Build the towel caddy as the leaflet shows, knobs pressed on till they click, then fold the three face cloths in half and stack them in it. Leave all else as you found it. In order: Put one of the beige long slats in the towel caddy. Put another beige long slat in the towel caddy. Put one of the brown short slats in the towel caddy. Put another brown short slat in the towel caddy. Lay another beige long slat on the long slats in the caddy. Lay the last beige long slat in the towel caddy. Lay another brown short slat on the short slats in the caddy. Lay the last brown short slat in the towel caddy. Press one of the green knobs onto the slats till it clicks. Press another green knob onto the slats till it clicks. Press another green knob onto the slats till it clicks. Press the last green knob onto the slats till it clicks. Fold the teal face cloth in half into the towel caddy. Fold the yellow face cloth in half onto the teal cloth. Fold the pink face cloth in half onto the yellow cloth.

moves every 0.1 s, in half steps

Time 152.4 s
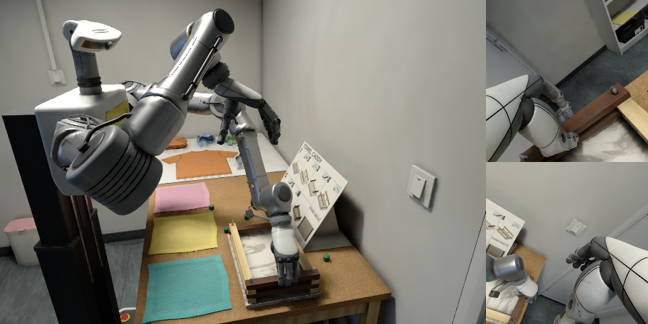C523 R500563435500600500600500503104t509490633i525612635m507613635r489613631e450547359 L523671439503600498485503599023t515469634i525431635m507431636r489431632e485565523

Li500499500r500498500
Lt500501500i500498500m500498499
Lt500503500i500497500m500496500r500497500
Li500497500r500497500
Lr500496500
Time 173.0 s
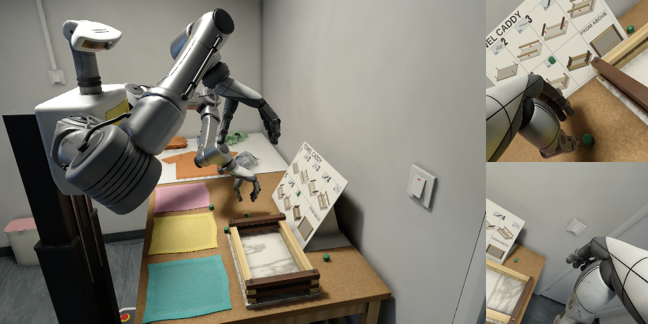C523 R500563435500600500600500503104t509490633i525612635m507613635r489613631e449548359 L500667548500600501401500488033t515473634i525425636m507425636r489424632e457584626

L496546506e496530495
L499544503e499528492
L498542501e499528492
L498534501e500522494
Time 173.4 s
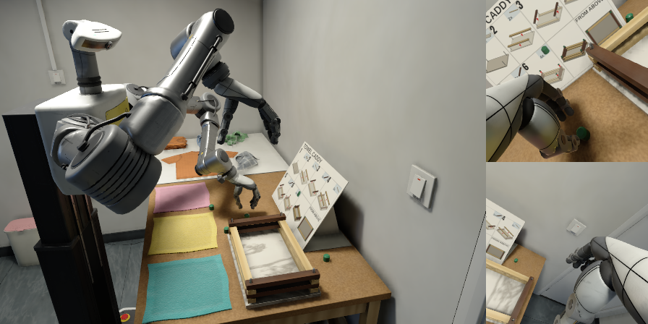C523 R500563435500600500600500503104t509490633i525612635m507613635r489613631e449548359 L500676549500600501401500488033t515473634i525425636m507425636r489424632e456589625

L496526501
hold
L498502501
hold
hold
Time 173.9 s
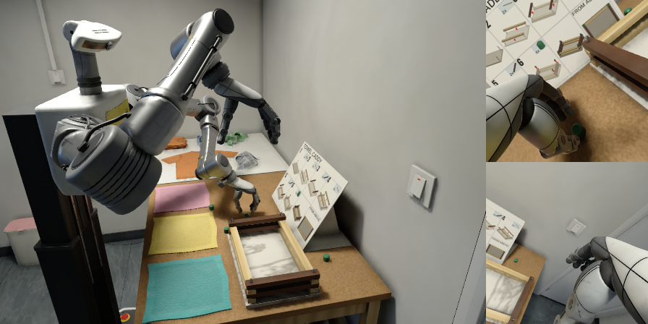C523 R500563435500600500600500503104t509490633i525612635m507613635r489613631e450548359 L499680549500600501401500488033t515473634i525425636m507425636r489425632e456592624

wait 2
L498504501
L497510499
L497514499
L497516499498500501500
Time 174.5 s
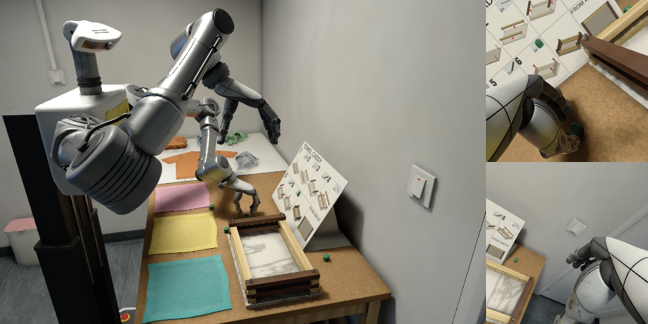C523 R500563435500600500600500503104t509490633i525612635m507613635r489613631e450548359 L499681548500600501401500488033t515473634i525425636m507425636r489425632e456593624

L497518499
L497516499
L497514499499500498500
L497510499
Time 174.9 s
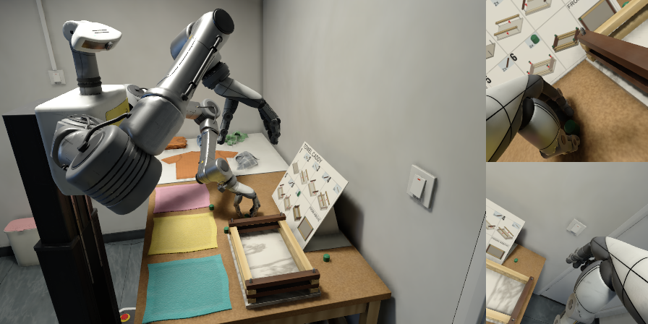C523 R500563435500600500600500503104t509490633i525612635m507613635r489613631e450548359 L499685548500600500401500488033t515473634i525425636m507425636r489424632e455596623

L498506501
hold
hold
hold
Lt501496500i500504500m500504500r500504500
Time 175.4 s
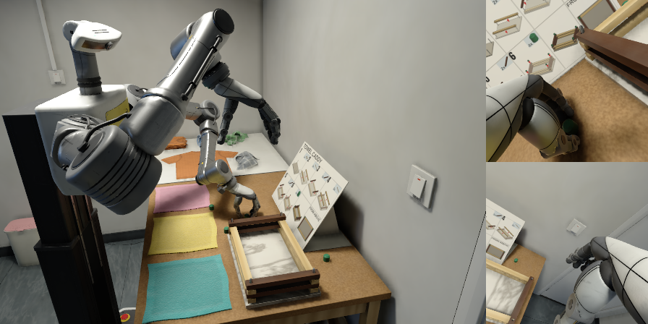C523 R500563435500600500600500503104t509490633i525612635m507613635r489613631e450548359 L499686548500600500401500488033t515473634i525425636m507425636r489425632e455597623

Lt501495500i500506500m500506500r500506500
Lt501495500i500506500r500506500
Lt501496500i500506500m500506500r500506500
Lt501496500i500505500m500505500
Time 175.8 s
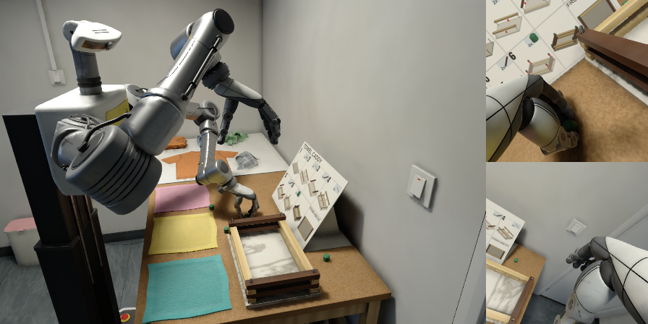C523 R500563435500600500600500503104t509490633i525612635m507613635r489613631e450548359 L499686548500600500401500488019t516467634i525432636m507432636r489432632e455597623

Lt500499500i500502500m500501500
Lt501486496i499508497m500504498r500505500
Lt503474490i498514494m499508496
Lt503474489i498514494
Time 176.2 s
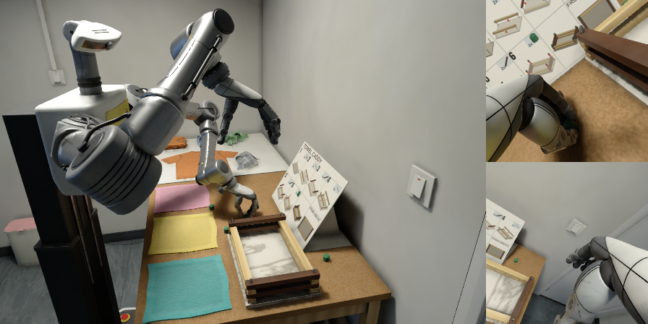C523 R500563435500600500600500503104t509490633i525612635m507613635r489613631e450548359 L499686548500600500401500488013t516464633i525436635m506433635r489437632e455597623

Lt501483494i498510497r500502499
Lt500487496i498509497m500507497
Lt500487496
Lt500487496
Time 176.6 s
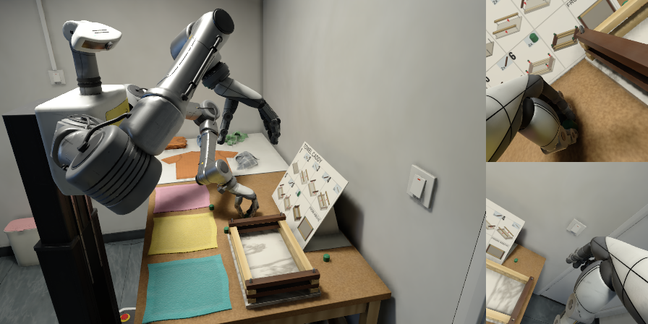C523 R500563435500600500600500503104t509490633i525612635m507613635r489613631e450548359 L499686548500600500401500488014t516464633i525435635m506433635r489439631e455597623

Lt500488497i499508498m500506498
Lt500489497i499507498
L498490501t500489497
L498482501t500490497i499506498m500505498e506484500
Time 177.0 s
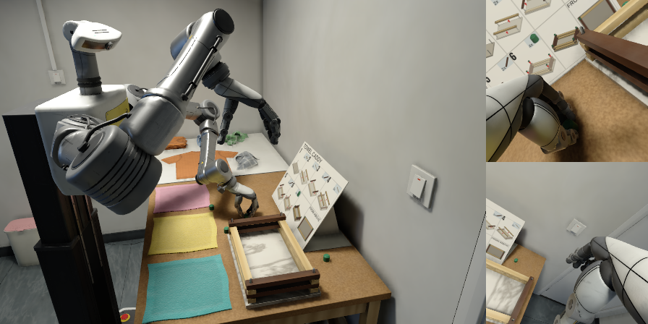C523 R500563435500600500600500503104t509490633i525612635m507613635r489613631e450548359 L499685548500600500401500488014t516465634i525436635m506433635r489439631e455597623

L498470501t499491497i499505498
L498460501t499492498m500504499
L498448501t499492498i499504499
L500440500t499491498
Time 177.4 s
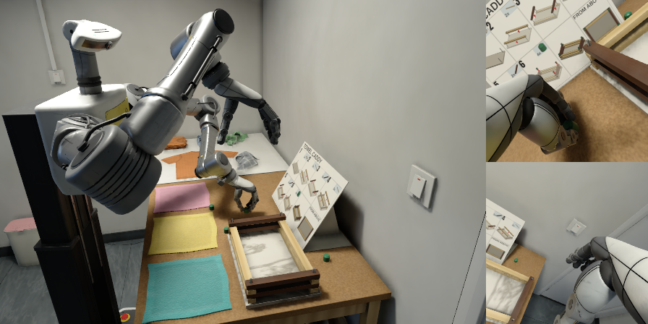C523 R500563435500600500600500503104t509490633i525612635m507613635r489613631e449548359 L499677548500600500401500488015t516465634i525435635m506433636r489439631e455591625

L499430498t499491497m500504498e509454507
L504422494t499492497e514446504
L519422483t499493498e523450492
L538432470t498493498e534458477
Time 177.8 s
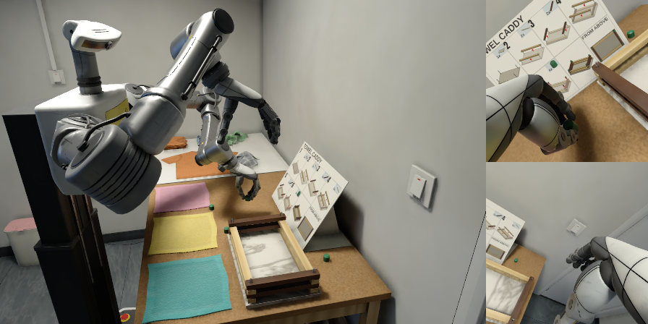C523 R500563435500600500600500503104t509490633i525612635m507613635r489613631e450548359 L502661546500600500401500488015t516465634i525435635m506433635r489439631e458582625

L556456455t499490497i499506498e549474457
L567476445502500499500t499489497e556492442
L571490441t499488497m500505499r500501500e555498438
L569496444t499486496i499507498m500505498e548504438
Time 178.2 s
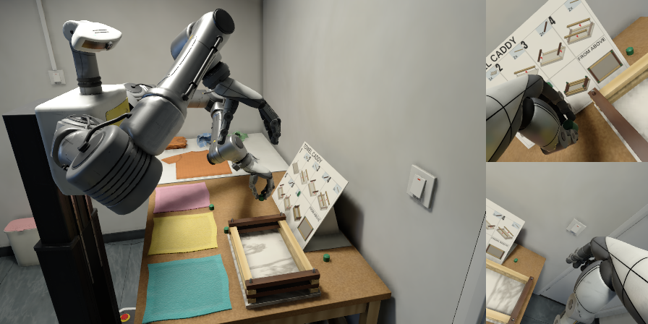C523 R500563435500600500600500503104t509490633i525612635m507613635r489613631e450548359 L516657535500600501401500488014t516465634i525436635m506433636r489439631e468578615

L561498449t499485495i499508497m500506497e541504443
L552498454t499485495e535506448
L546498463t498487496m500506498e527504457
L538498470501500496500t498487496i499507498e521508463
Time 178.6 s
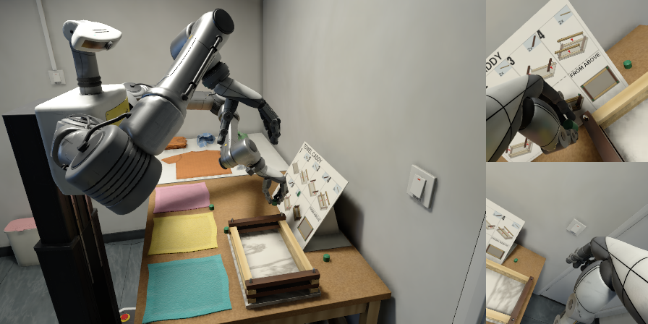C523 R500563435500600500600500503104t509490633i525612635m507613635r489613631e449548359 L527657525500600501401500488014t516464634i525436635m506433635r489440631e475579605

L530502477t498486496i499508498e517508469
L521508482t498488497i499506498
L515514488t497492498i499505498m500505498
L508520493t497493498i499504499m500504498
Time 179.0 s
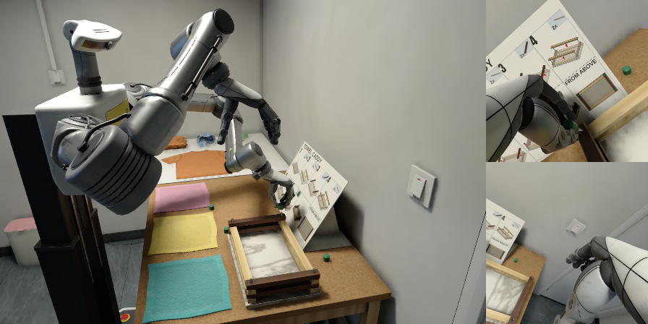C523 R500563435500600500600500503104t509490633i525612635m507613635r489613631e449548359 L532659522501600501401501488014t516465634i525436635m506433636r489440631e478581599

L503520497t497494498i500503499
L500516500t497494498i500502499m500503499
Lt497495498
Lt497494498
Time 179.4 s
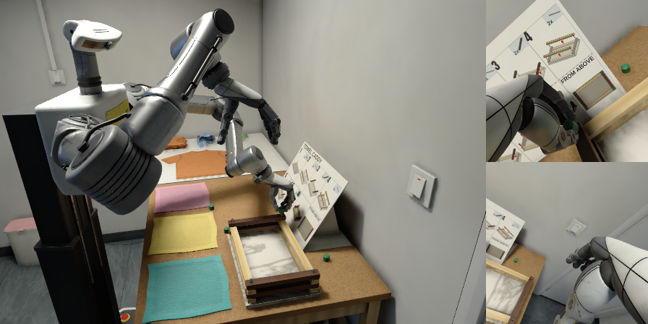C523 R500563435500600500600500503104t509490633i525612635m507613635r489613631e449548359 L532662521502600501401502488015t516466634i525435635m506433635r489440631e478583598

Lt497491497i499504499m500504498
Lt498488497i499506499m500505498
Lt498487496i499507498
Lt498487496
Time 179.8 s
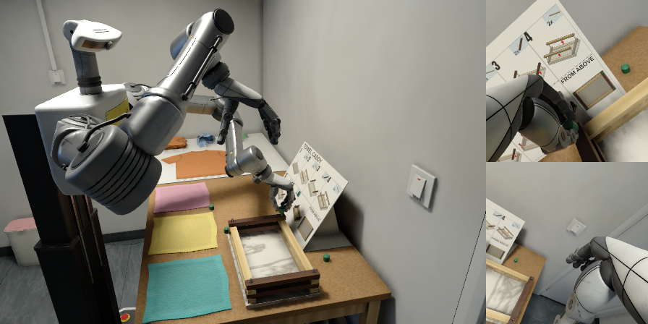C523 R500563435500600500600500503104t509490633i525612635m507613635r489613631e449548359 L532662521502600501401502488014t516465634i525436635m506433635r489440631e478583598

L499500503503500501500t497488497i499506498m500506498
Lt497489497i499505498
L498502501503500501500t497490497m500505498
L498504501t497491497i499504499
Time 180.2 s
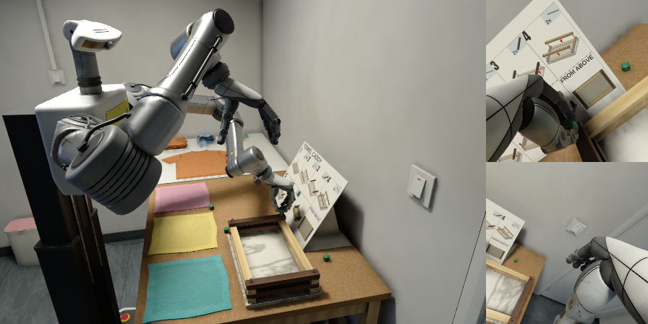C523 R500563435500600500600500503104t509490633i525612635m507613635r489613631e449548359 L532663521501600503401501488014t516465634i525436635m506433635r489440631e478583597

L498504501t496492497i499503499
L497504503t496492498m500504499
L497504503t496492498
L499504503t496490498i499504499
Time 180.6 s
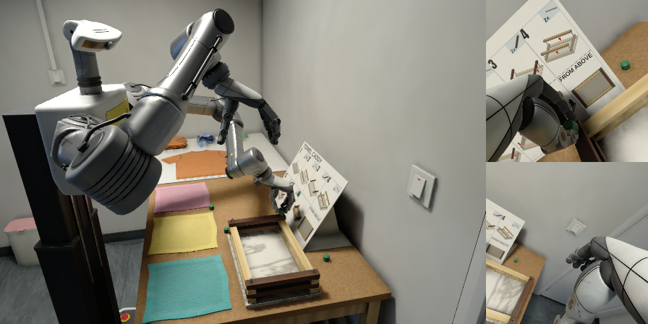C523 R500563435500600500600500503104t509490633i525612635m507613635r489613631e449548359 L532664521501600503401501488015t516465634i525436635m506433636r489440631e478584597

L498504501t496490497m500505498
Lt496492497
Lt496493498i500503499m500504498
Lt497495498
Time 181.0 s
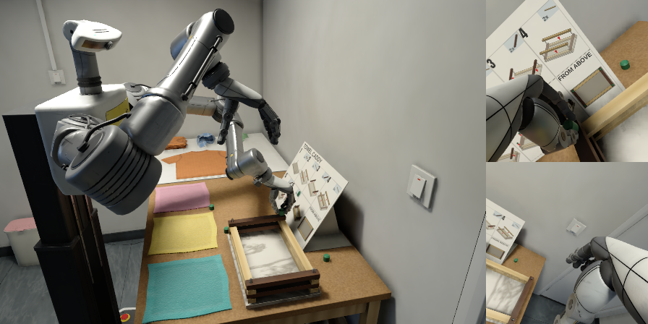C523 R500563435500600500600500503104t509490633i525612635m507613635r489613631e449548359 L532665521501600503401501488015t516465634i525436635m506433636r489440631e478585597

Lt497494498
L497500503t497492498
L497502503t497490498i499504499
L499504503t497489497m500505498
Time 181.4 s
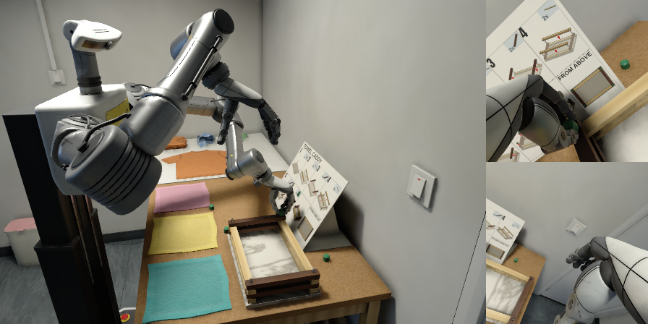C523 R500563435500600500600500503104t509490633i525612635m507613635r489613631e449548359 L532665521501600503401501488015t516465634i525436635m506433635r489440631e478585597

L498504501t497490497
L498504501t497492497
L496504501t496493498i499503499m500504499
L497506503t496493498
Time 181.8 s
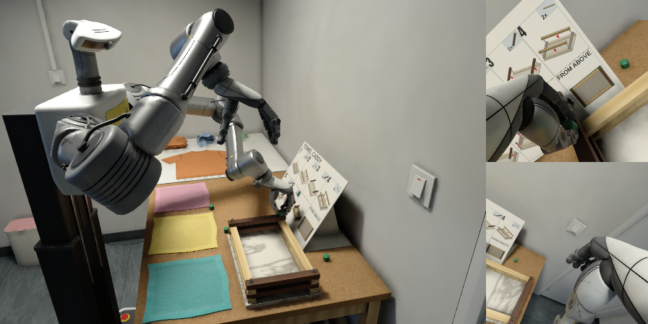C523 R500563435500600500600500503104t509490633i525612635m507613635r489613631e449548359 L532666521501600503401501488015t516465634i525436635m506433635r489440631e478585597

L497508503t497490497i499504498m500505498
L497510503t497488496i499506498
Lt497487496m500505498
Lt497483495i499508498m500506498
Lt498480493i499510496m500508497
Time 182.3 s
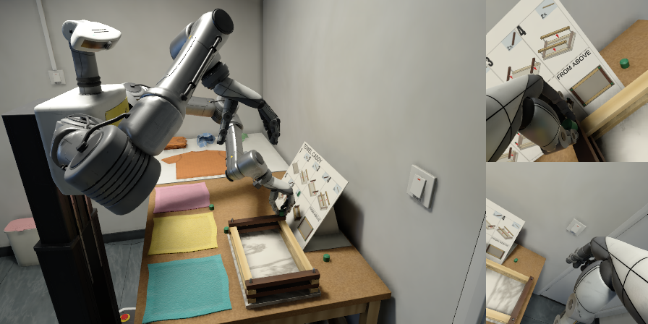C523 R500563435500600500600500503104t509490633i525612635m507613635r489613631e449548359 L532666521501600503401501488013t516464633i525436635m506434635r489440631e478586597

Lt498480493
Lt498476491i498512496m500509497
L498506501t501462482i497520492m500513495
Lt503456476i496524489m500516493
Lt503456476
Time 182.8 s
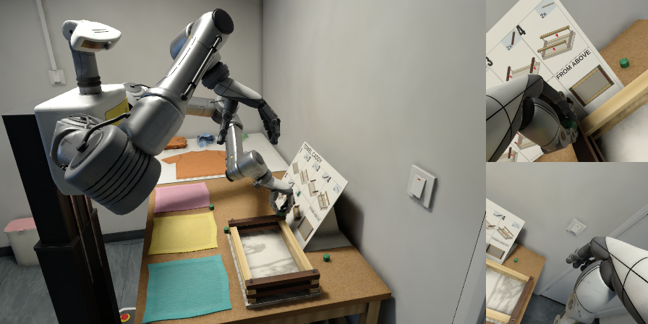C523 R500563435500600500600500503104t509490633i525612635m507613635r489613631e450548359 L532667521501600503401501488011t516463633i526438634m507434635r489440631e478586596

Lt503456475m499517492
Lt503456475
Lt503456475i496524488
Lt503457475
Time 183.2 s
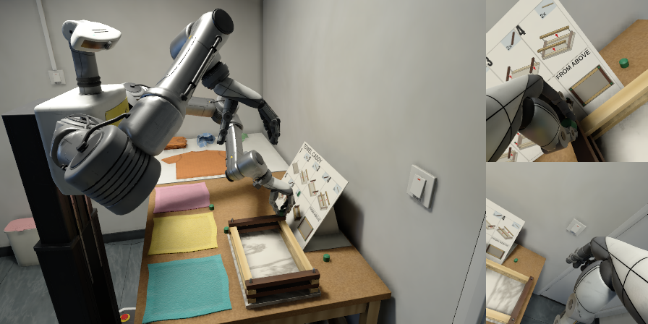C523 R500563435500600500600500503104t509490633i525612635m507613635r489613631e449548359 L532667521501600503401501488011t517462633i525438635m507433635r489440631e478586596

L499508503t502457475
L499510503t502457475e502502495
L499514503t502457476e502502495
L499516503t502457476
Lt502457476
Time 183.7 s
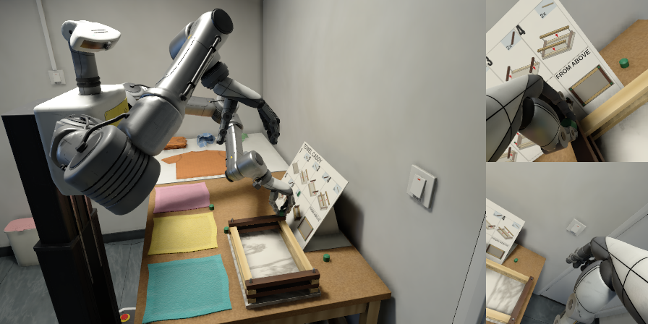C523 R499563435500600500600500503104t509490633i525612635m507613635r489613631e450548359 L532667521501600503401502488010t517462633i525438635m507434635r489440631e479586596

Lt502457476
Lt502457476
Lt502457476
Lt500466484i497518492m500513495
L499510503t500488496i499506498m500505499
L499506503t500501500i500499500m500499500
L499504503r500499500
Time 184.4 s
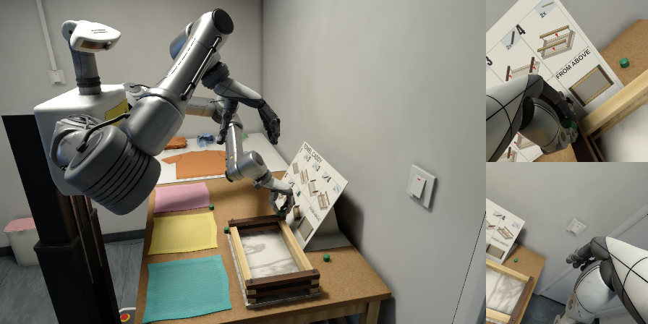C523 R499563435500600500600500503104t509490633i525612635m507613635r489613631e450548359 L532667521501600503401501488012t516464633i526438635m507433635r489440631e479586596

L499500503i499499500m500499500r500498500
Lt500499499i500499500m500499500
Lt500501499i500497500m500497500r500496500
Lt499506500i500492500m500492500r500491500
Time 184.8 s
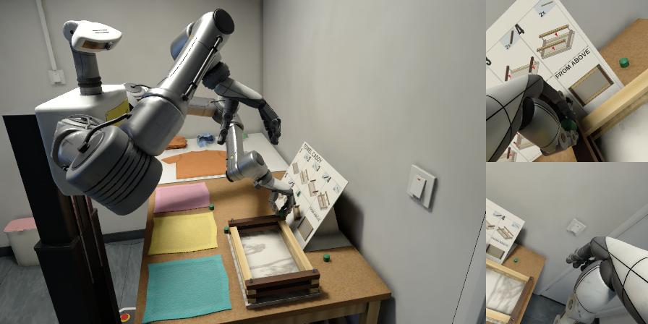C523 R500563435500600500600500503104t509490633i525612635m507613635r489613631e449548359 L532667521501600503401501488017t516466633i526435635m506431635r489437631e479586596

Lt499508500i499489500m500492500r500489500
Lt499506501i499493500m500495500
Lt500502501i500497501m500500501
Lm500502501
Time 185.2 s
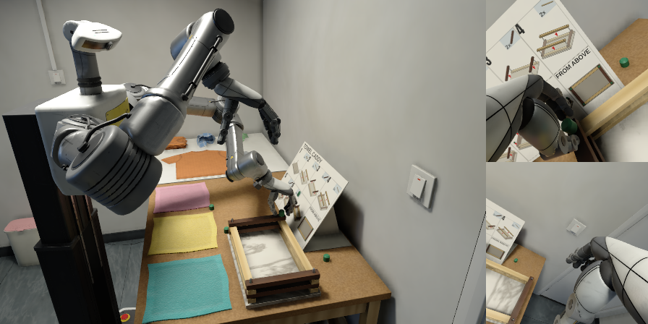C523 R500563435500600500600500503104t509490633i525612635m507613635r489613631e449548359 L532667521501600503401501488032t515473634i525426635m507424635r489427631e478586596

Lr500499500
Li500501500
L499490503
L499482503
